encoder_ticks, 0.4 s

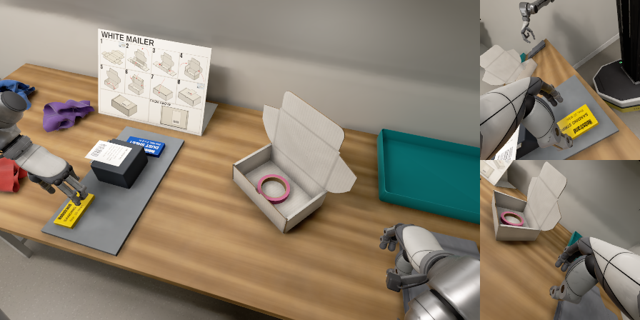R joints 44 62 -54 124 39 -61 49, 619 -199 152, 8 4 -100, 90 42 9, 40, tips 14 23 134, 25 79 135, 7 79 135, -11 43 71. L joints 10 115 -56 111 163 -40 -111, 300 544 91, 0 0 -100, -37 93 0, 72, tips 11 -7 134, 26 -95 136, 7 -95 135, -11 -43 71. Torso joints 762. Base. Camera 216 -79 754, 54 37 -76, 60 -80 3
2545,2748,1431,3460,2497,1359,2611,40,14,23,134,25,79,135,7,79,135,-11,43,71,2163,3361,1416,3316,3898,1591,784,72,11,-7,134,26,-95,136,7,-95,135,-11,-43,71,762,0,0,2048

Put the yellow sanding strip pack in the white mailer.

2544,2749,1431,3460,2497,1360,2611,39,14,22,134,25,79,135,7,78,135,-11,43,71,2144,3273,1407,3280,3838,1631,789,72,12,-7,134,25,-94,136,7,-94,135,-11,-43,72,762,0,0,2048
